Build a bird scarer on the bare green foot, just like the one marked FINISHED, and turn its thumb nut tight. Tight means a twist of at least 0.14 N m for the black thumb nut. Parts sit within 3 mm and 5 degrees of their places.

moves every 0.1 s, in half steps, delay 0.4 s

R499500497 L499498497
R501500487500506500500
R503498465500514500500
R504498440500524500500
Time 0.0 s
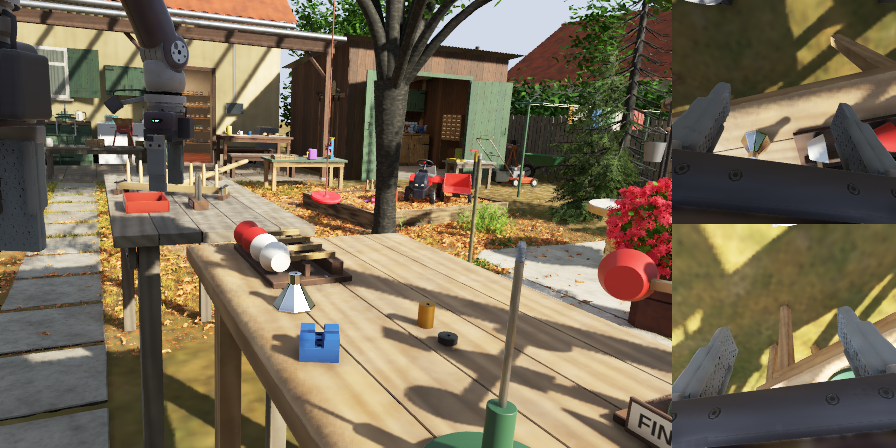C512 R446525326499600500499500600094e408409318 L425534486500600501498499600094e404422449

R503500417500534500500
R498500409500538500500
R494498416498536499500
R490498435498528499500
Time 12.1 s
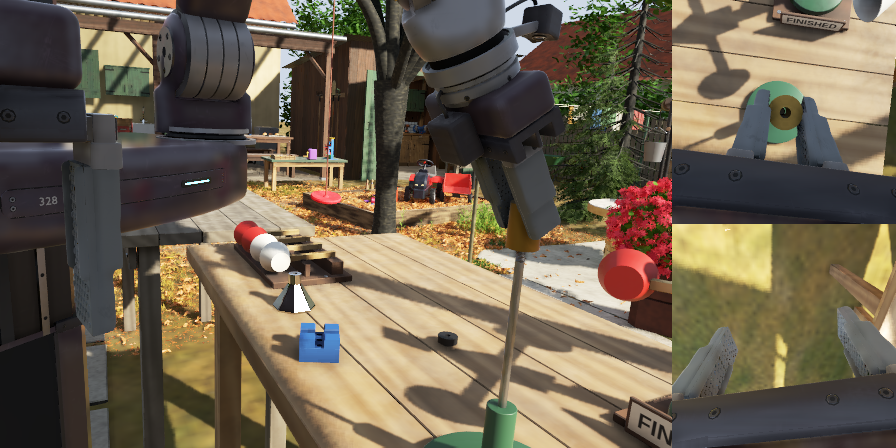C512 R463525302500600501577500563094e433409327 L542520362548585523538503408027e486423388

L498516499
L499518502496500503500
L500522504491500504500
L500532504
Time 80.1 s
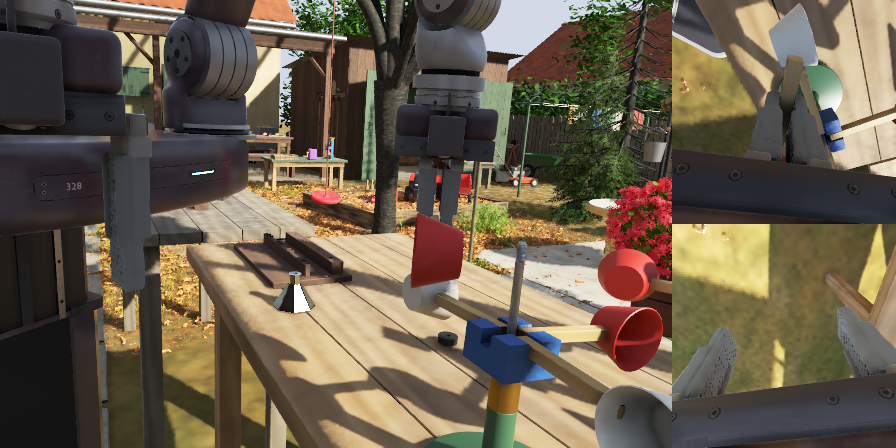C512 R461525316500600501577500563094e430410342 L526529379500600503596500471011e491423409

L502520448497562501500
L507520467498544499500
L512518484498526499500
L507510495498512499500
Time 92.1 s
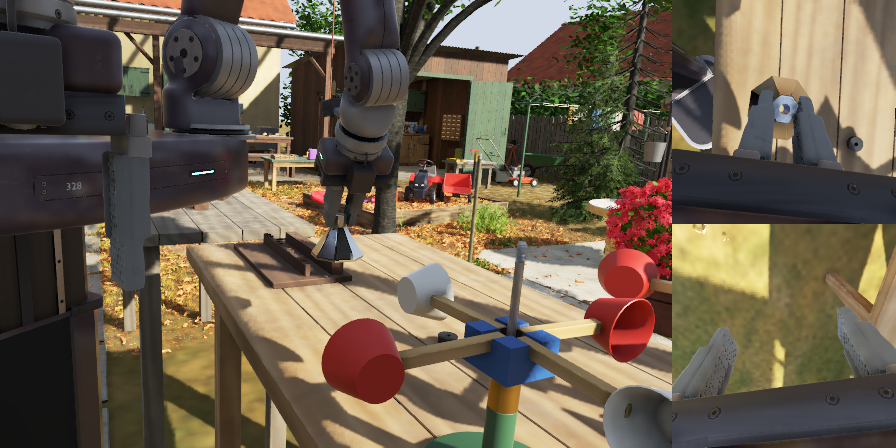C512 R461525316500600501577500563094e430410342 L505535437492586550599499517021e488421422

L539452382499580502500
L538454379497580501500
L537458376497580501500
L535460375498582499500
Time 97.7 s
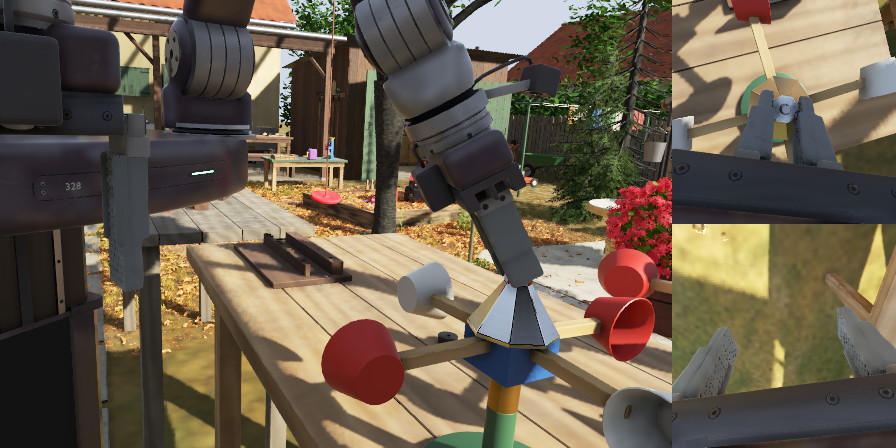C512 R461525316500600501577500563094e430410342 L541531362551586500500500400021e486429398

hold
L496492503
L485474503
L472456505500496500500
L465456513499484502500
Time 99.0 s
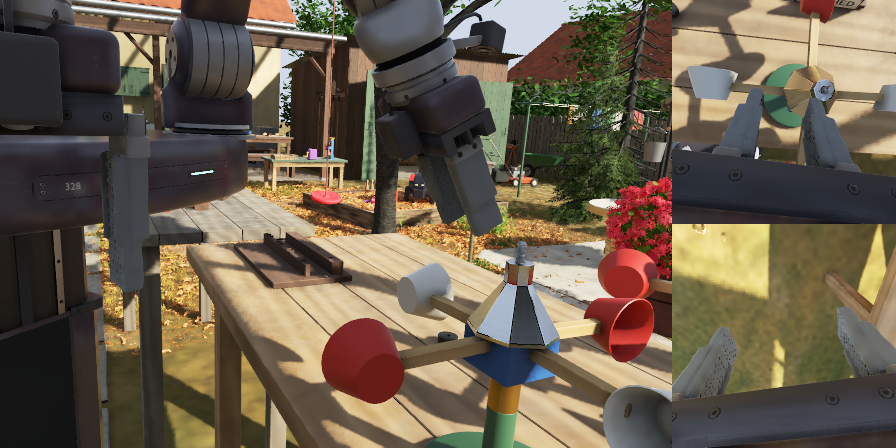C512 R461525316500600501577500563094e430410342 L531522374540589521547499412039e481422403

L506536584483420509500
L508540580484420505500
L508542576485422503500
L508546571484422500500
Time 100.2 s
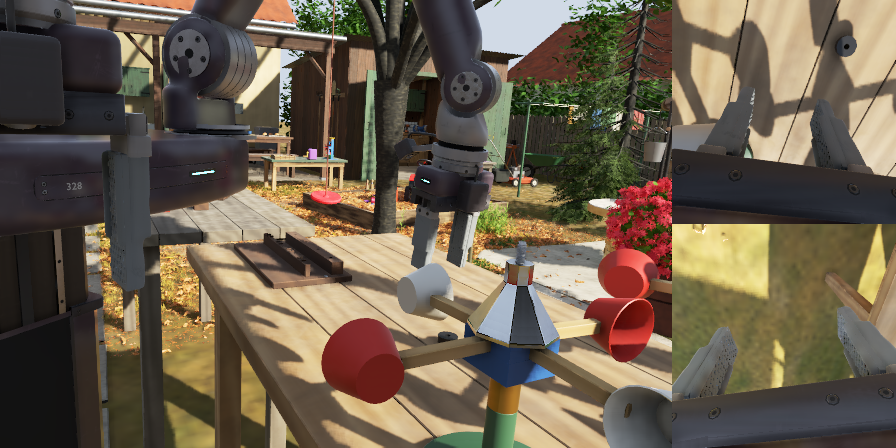C512 R461525316500600501577500563094e430410342 L538550424494600506577501564053e509432429

L517552555501434494500
L513538542502450497500
L509526528501468498500
L504512514501484498500
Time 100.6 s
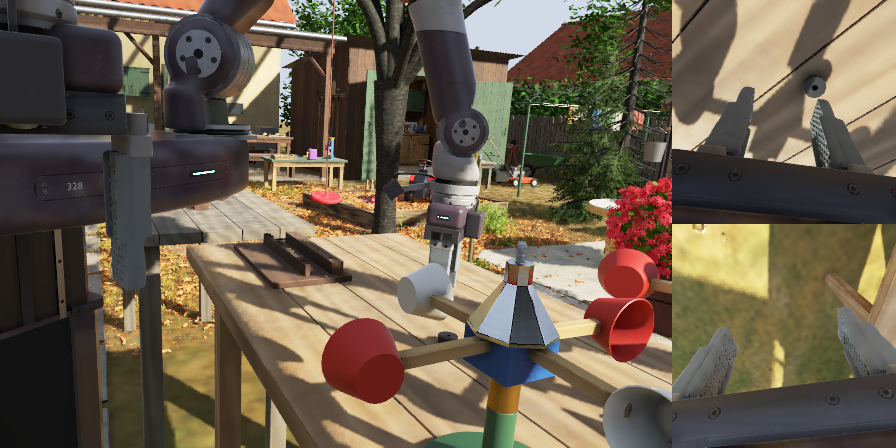C512 R461525316500600501577500563094e430410342 L543564438498600500529501596053e517443440

L500502504
hold
hold
hold
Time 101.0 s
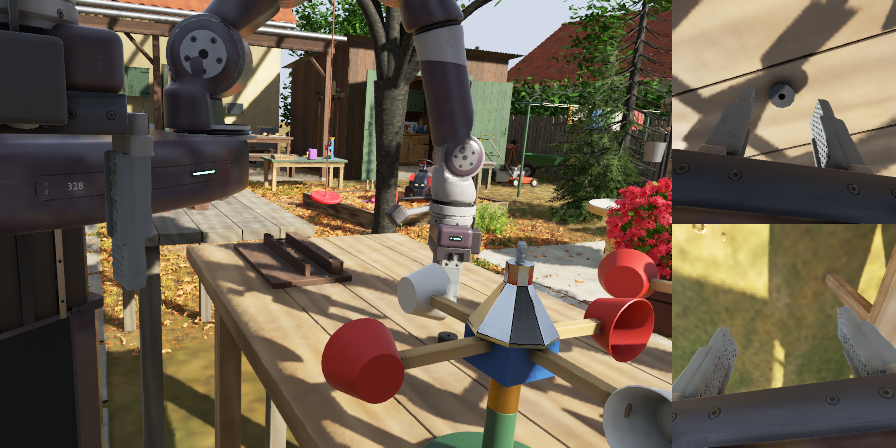C512 R461525316500600501577500563094e430410342 L545571445500600500501500600053e520448445

hold
L498498499
L497496496
hold
L498498499
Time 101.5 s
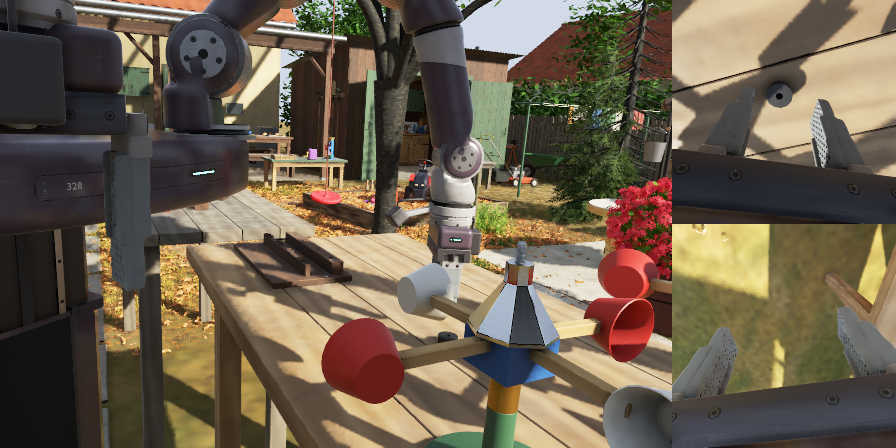C512 R461525316500600501577500563094e430410342 L545570445500600500502500600053e520448445

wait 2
L504518500
L510538499
L513552498500498500500
L514556499
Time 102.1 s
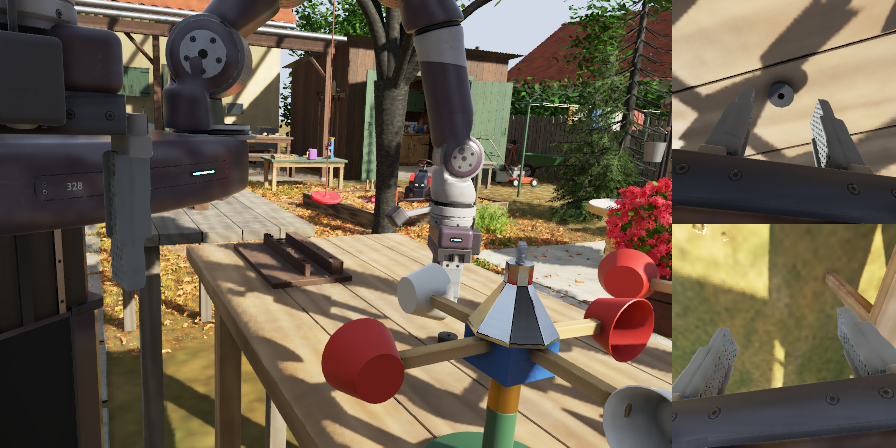C512 R461525316500600501577500563094e430410342 L545570445500600500502500600053e520448445

L507550499
L500536500
L496518500
hold
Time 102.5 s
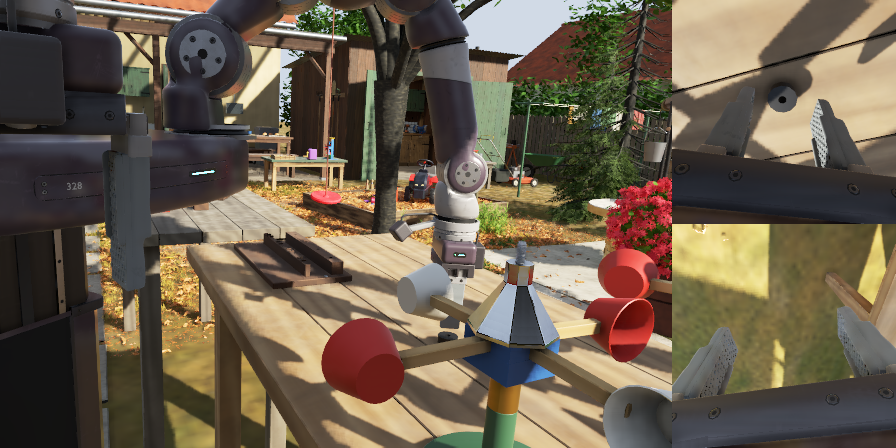C512 R461525316500600501577500563094e430410342 L548579444499600500501500600053e524458444

L498498499
hold
L500498500500500500460
L497498501500500500460
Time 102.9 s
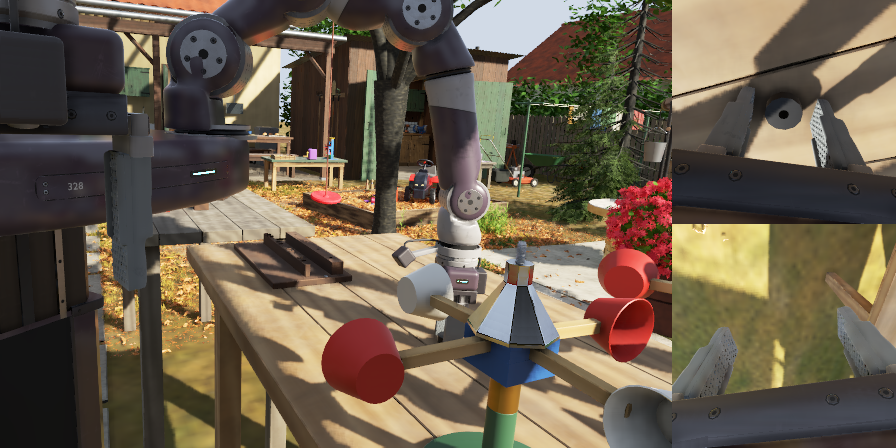C512 R461525316500600501577500563094e430410342 L549586444500600500501500600053e525463444

L497496501500500500460
L497488501500500500490
L498480499500500500490
L498484499500500500490
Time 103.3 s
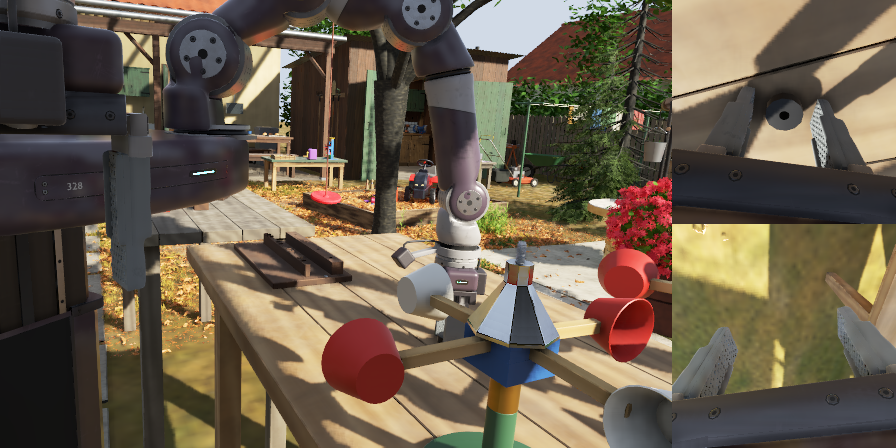C512 R461525316500600501577500563094e430410342 L549586444500600500501500600030e525463444

hold
hold
hold
hold
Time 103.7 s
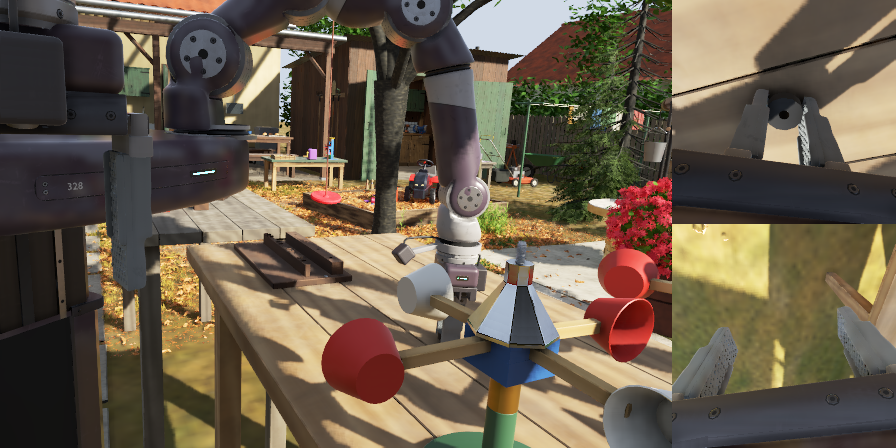C512 R461525316500600501577500563094e430410342 L549583444500600500501500600030e525461444

hold
R497494501 L497494501
R497482501e500482500 L497482501e504482500
R497464501e501464498 L497464501e504464500
R498452499e500454500 L498452499e501454498
R497448501e496454503 L498448499e498452499
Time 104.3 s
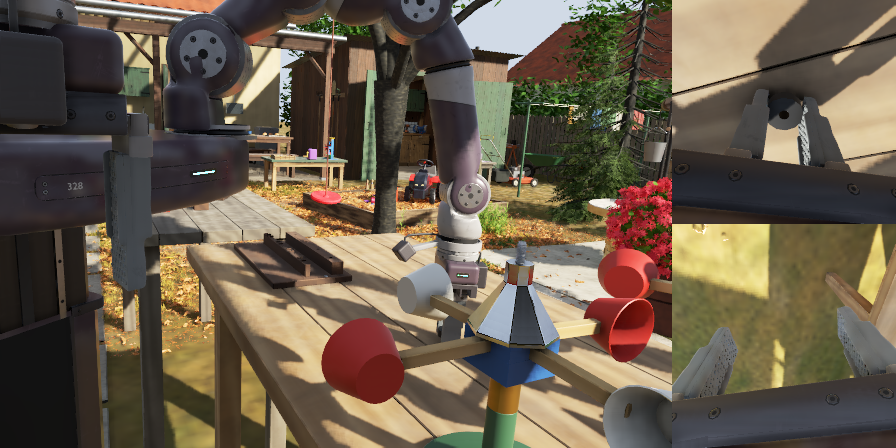C512 R461524316500600501577500563094e430410342 L549583444499600500501500600030e525460444

R498450499e499454502 L498450499e498452499
R498460499e505458496 L497460501e502460501
R498478499e508472493 L497476501e503476499
hold
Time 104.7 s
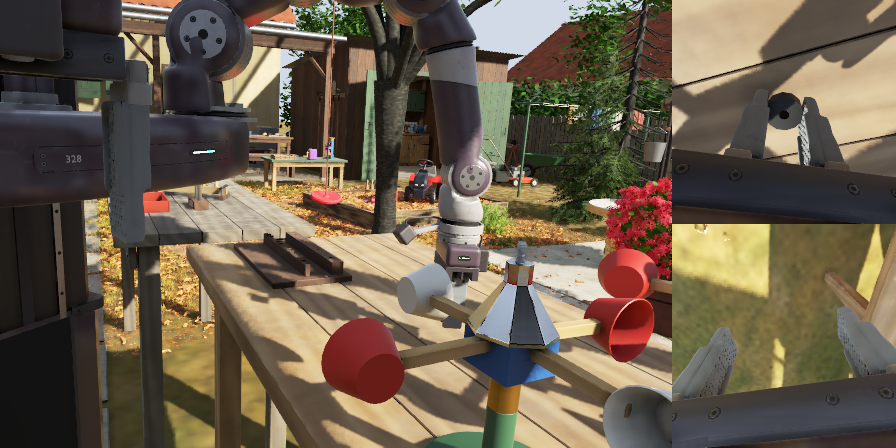C512 R461515317500600501577500563094e429401343 L549574444499600500501500600030e525451444

R497498501
hold
hold
hold
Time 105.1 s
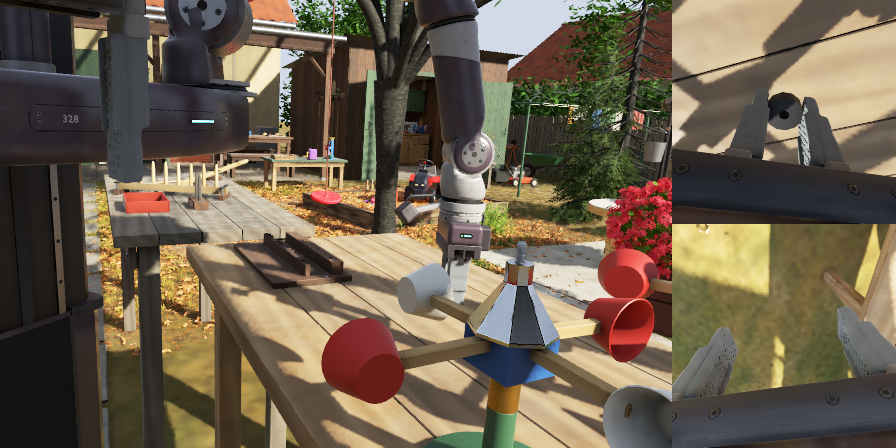C512 R461510316500600501577500563094e431395342 L549569444499600500501500600030e525446444

L497482477500484500500
L495466451500466500500
L492446424500448500500
L490434407500436500500
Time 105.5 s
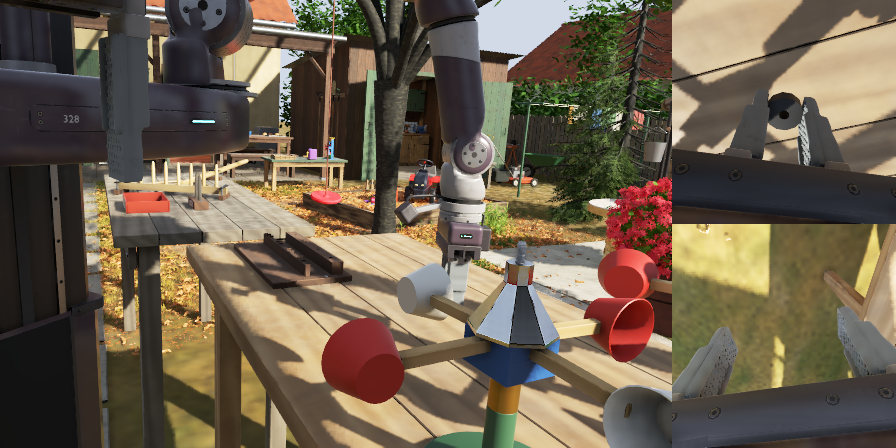C512 R461510316500600501577500563094e430395342 L548569444499600500501500600030e525446444

L489428397500428500500
L488426395500426500500
L488426395500426500500
L488428395500426500500
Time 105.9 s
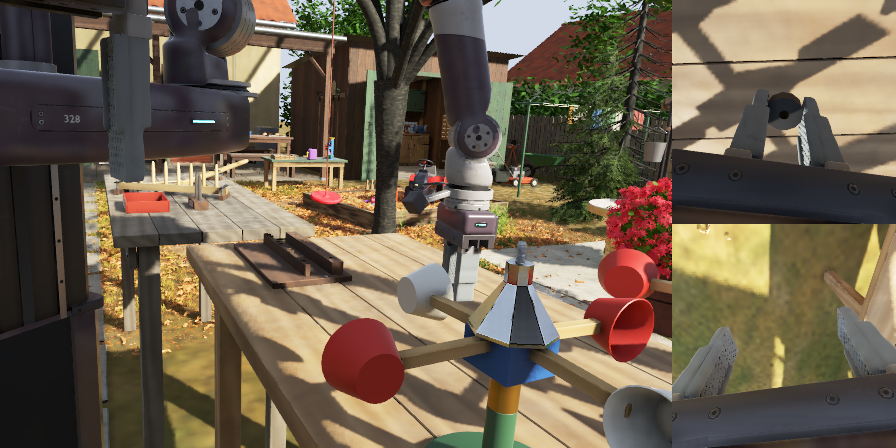C512 R461510316499600501577500563094e430395342 L547557427500600500460500592030e522437434

L484430393499424502500
L483430394499424502500
L482432393500424500500
L480434393500426500500
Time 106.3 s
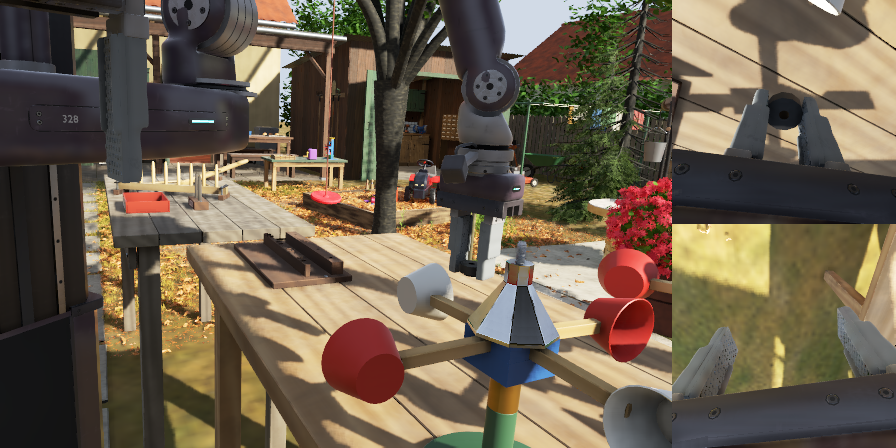C512 R461510316500600501577500563094e430395342 L545543407501600501422500563030e513426420

L481438398498430499500
L484446411498438499500
L486460435500454500500
L489472457499468502500
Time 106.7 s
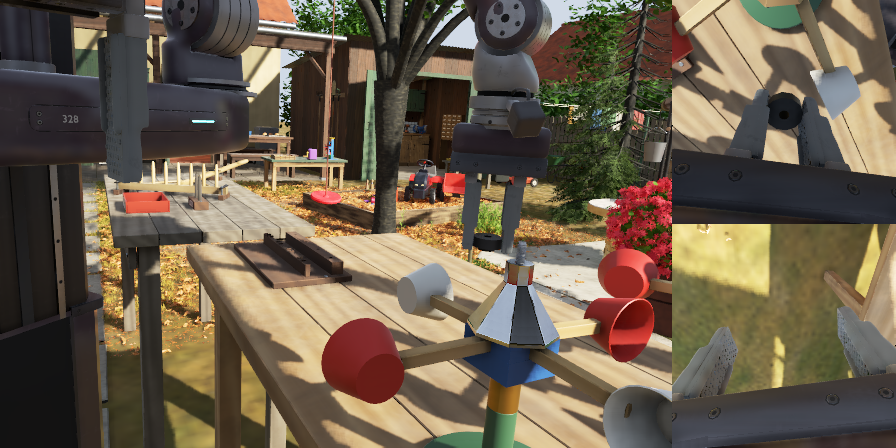C512 R461510316500600501577500563094e430395342 L542529385500600501401500512030e505419409

L496486479
L498494495
hold
hold
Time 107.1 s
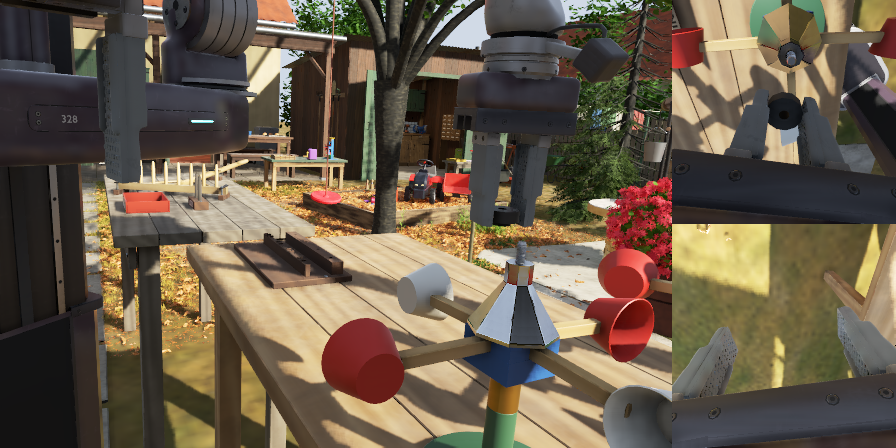C512 R461510316500600501577500563094e430395342 L539521369500600501403500476030e500418404

L498498503500498500500
hold
L499498497
L504500489500502500500
L506500481
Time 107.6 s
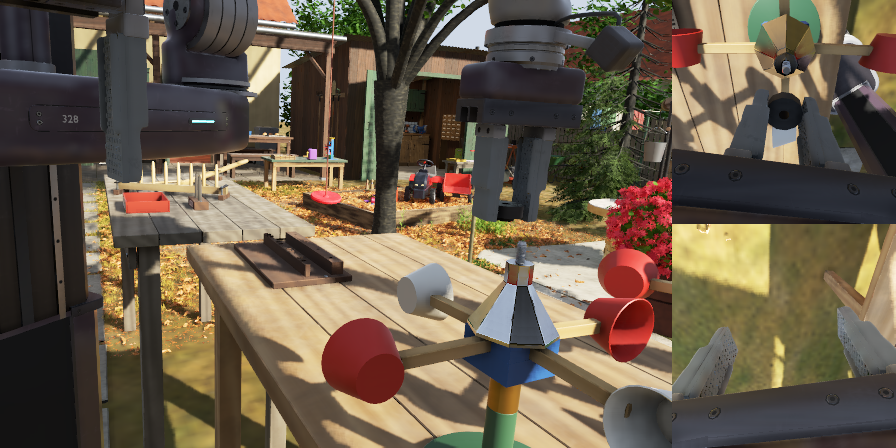C512 R461510316500600501577500563094e430395342 L539520369499600500403499474030e500418403

L508502477
L507504479499500497500
L505506482
L503506490
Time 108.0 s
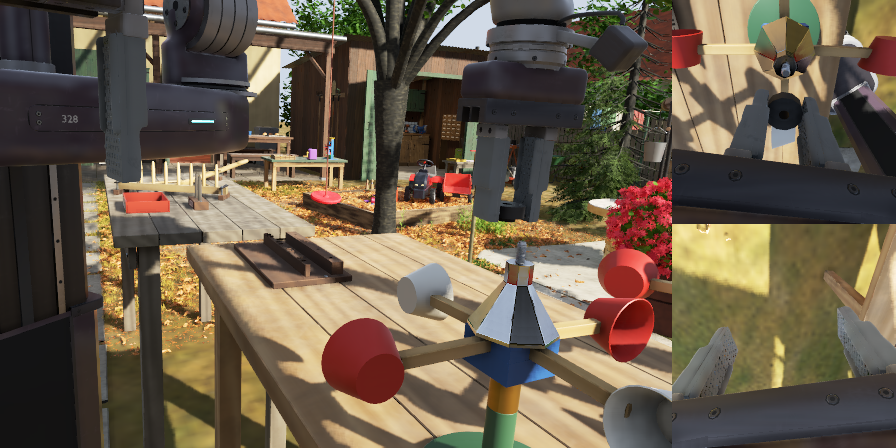C512 R461510316500600501577500563094e430395342 L539520367499600501403499475030e501419402

L502506497
L499508502
L498508503
L499510502
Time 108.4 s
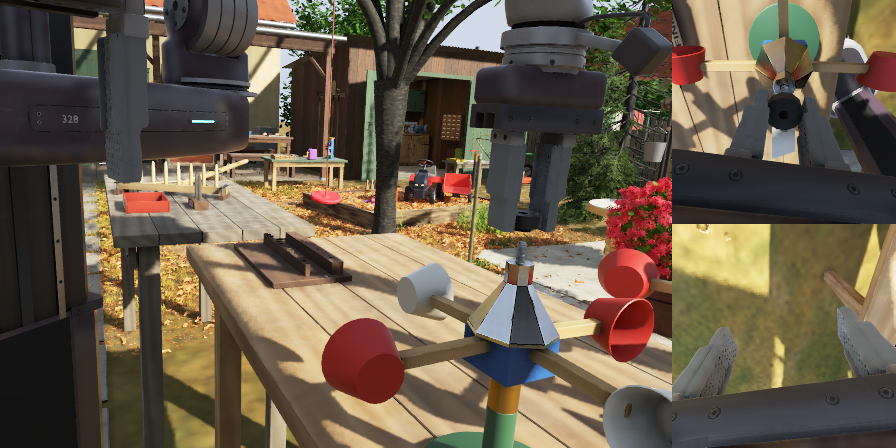C512 R461510316500600501577500563094e430395342 L541522362500600501403500475030e501422399

L499510502
L497508501
hold
hold
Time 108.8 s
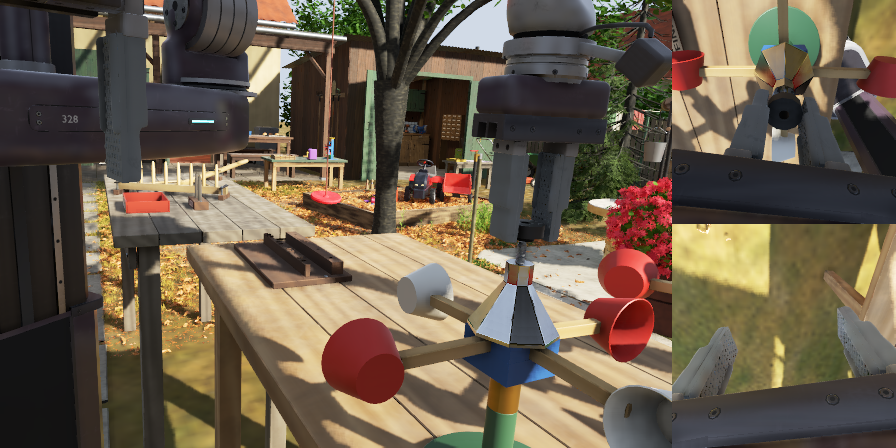C512 R461510316500600501577500563094e430395342 L541524362500600500403500475030e502423399

hold
hold
hold
L500498504
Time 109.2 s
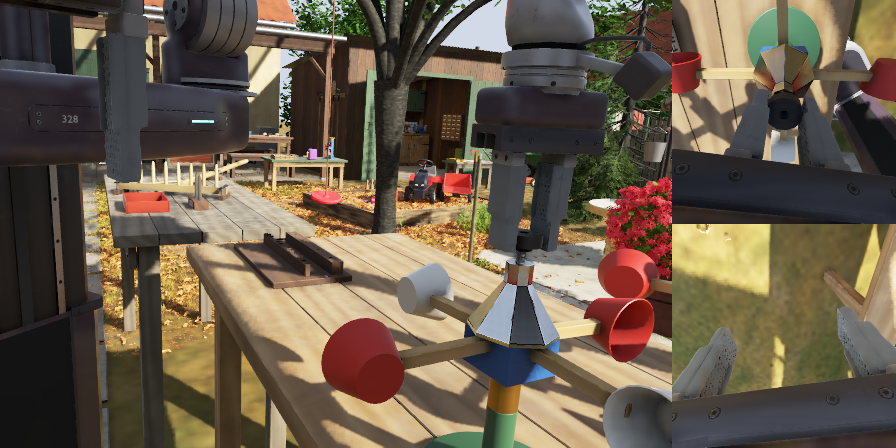C512 R461510316500600501577500563094e430395342 L541525362500600500403500475030e502424399

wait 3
L498504503
L498510503
L499510502
L499508502500506500500
L499504502500544500500
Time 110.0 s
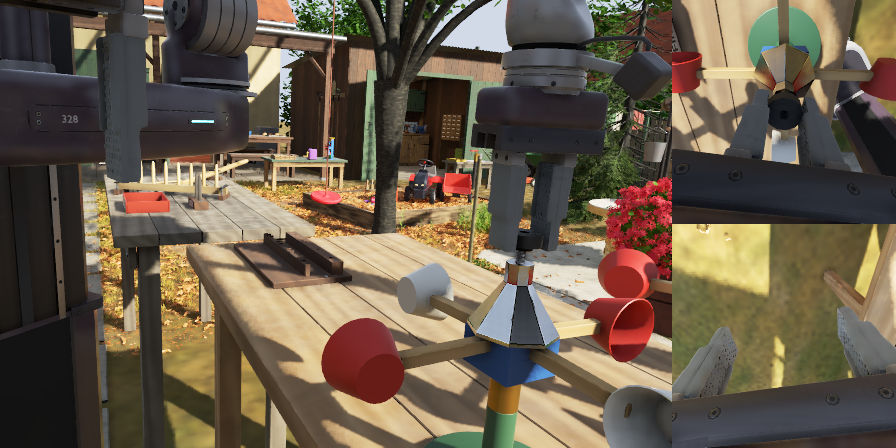C512 R461510316500600501577500563094e430395342 L541526362500600500403500475030e502424399

L499502502500584500500
L499502502499602502500
L499502502499606502500
L498502503499608502500
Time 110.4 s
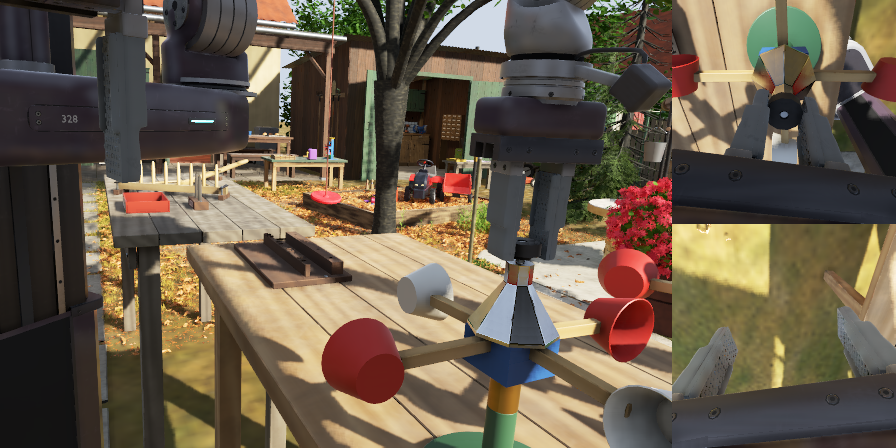C512 R460510316500600501577500563094e430395342 L541527362500600500401500487029e503425398

L498502503499608502500
L498502503499608502500
L498502503499608502500
L496502503499606502500
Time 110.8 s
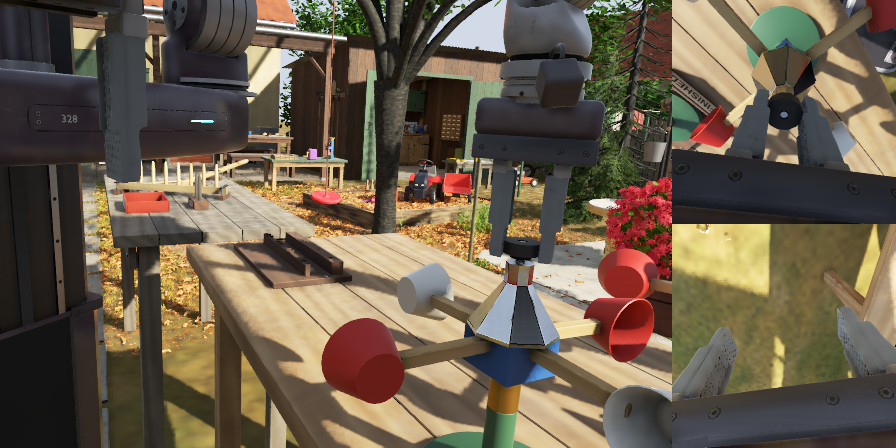C512 R461510316500600501577500563094e430395342 L541527362501600500420501559029e503425398

L496502503501606503500
L496502503501608503500
L496502503499608502500
L496502503500608500500
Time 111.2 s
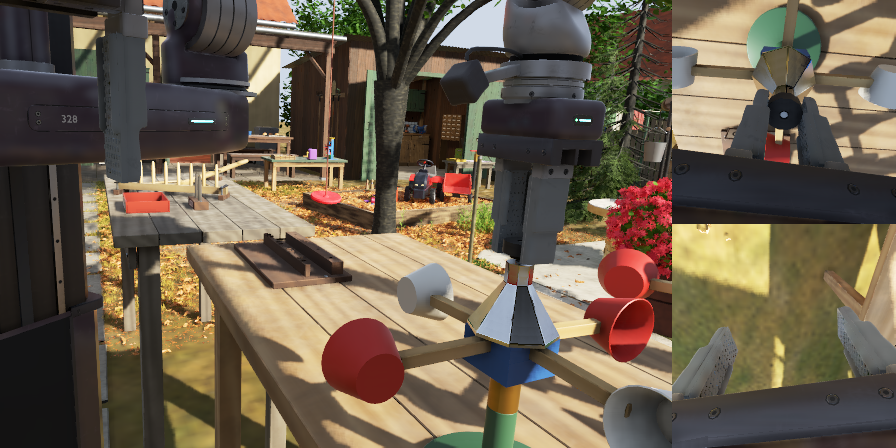C512 R461510316500600501577500563094e430395342 L541527362501600499485501599029e503425398

L495502504500608500500
L497502505499608502500
L497502505501606503500
L497502505501606503500
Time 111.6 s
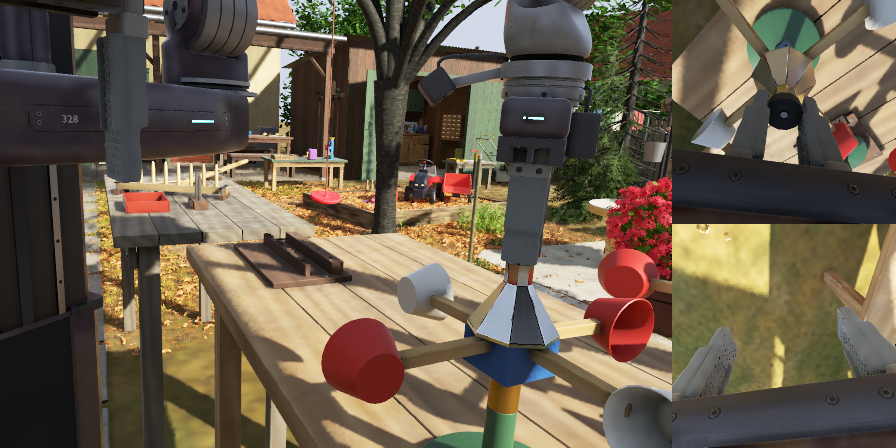C512 R461510316500600501577500563094e430395342 L541527362501600500559500580029e503425398

L497502505499608502500
L497502505499608502500
L497502505499608502500
L497502505499608502500
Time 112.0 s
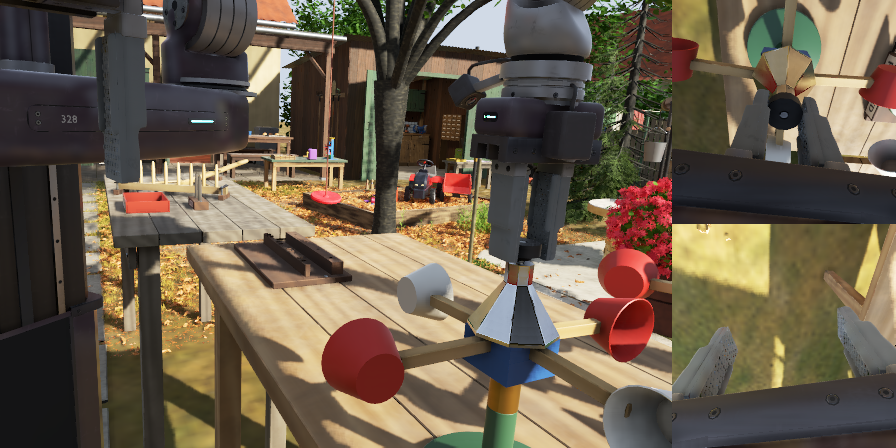C512 R460510316500600501577500563094e430395342 L541527362500600500599500515029e503425398

L497502505501608503500
L497502505501608503500
L499502506501600503500
L499502506501564503500
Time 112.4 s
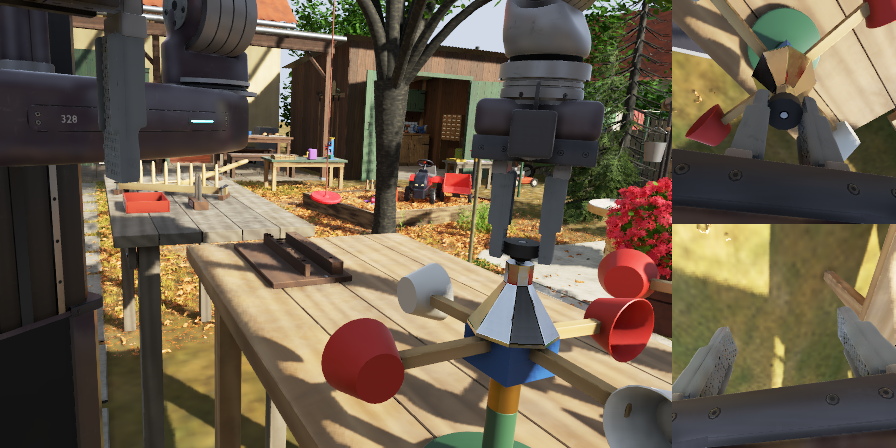C512 R461510316500600501577500563094e430395342 L541527362501600500581499441029e503425398

hold
hold
hold
L501498503500500500500
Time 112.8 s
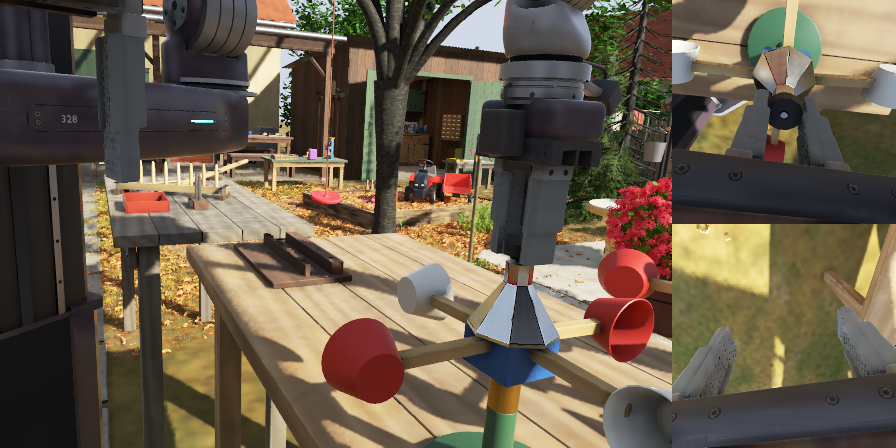C512 R460510316500600501577500563094e430395342 L541527362500600500527500404029e503425398

hold
hold
hold
L499498502
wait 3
L499498502500500500500
hold
